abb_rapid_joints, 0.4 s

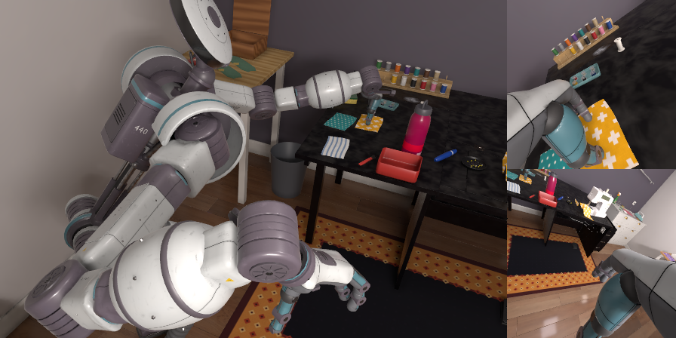R joints -38 35 116 111 111 -95 -29, 112 -732 1034, 0 0 -100, 100 0 0, 119, tips 21 -14 152, 30 130 154, 6 130 155. L joints 100 14 -39 59 9 -90 61, 1036 201 777, 1 1 -100, -76 -65 -1, 33, tips 21 -21 153, 21 -94 154, 8 -54 93. Torso joints 268. Base. Camera -211 -1102 1643, 38 73 -56, 90 -43 5
T_ROB_R: MoveAbsJ [-37.9,34.8,116.0,111.2,111.2,-95.4,-29.0], vmax, fine, tool0;
T_ROB_R: g_MoveTo 119.0;
T_ROB_R: Set_thumb [21.2,-13.6,151.9];
T_ROB_R: Set_index [30.0,129.6,153.6];
T_ROB_R: Set_middle [5.7,130.3,154.5];
T_ROB_L: MoveAbsJ [99.8,13.5,-39.5,59.0,8.8,-90.2,60.7], vmax, fine, tool0;
T_ROB_L: g_MoveTo 32.7;
T_ROB_L: Set_thumb [20.8,-21.1,153.1];
T_ROB_L: Set_index [21.4,-94.3,154.5];
T_ROB_L: Set_middle [8.3,-54.2,93.0];
Set_torso [268.3];
Set_base [0.0,0.0,0.0];

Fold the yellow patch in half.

T_ROB_R: Set_thumb [21.2,-13.5,151.9];
T_ROB_R: Set_index [30.0,129.5,153.6];
T_ROB_L: MoveAbsJ [99.6,13.5,-39.5,59.0,8.8,-90.0,60.8], vmax, fine, tool0;
T_ROB_L: Set_thumb [20.9,-21.3,153.1];
T_ROB_L: Set_index [20.9,-94.5,154.4];
T_ROB_L: Set_middle [8.3,-54.1,93.1];
